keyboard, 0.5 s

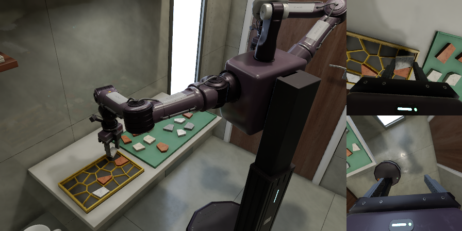R 489 594 1458, 0 100 0, 83 0 56, 110. L -242 849 960, 1 100 0, 51 0 86, 49. Base. Camera 908, 2 56 83, 100 -3 0

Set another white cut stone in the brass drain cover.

L> a36 f9 s35 e15 x10
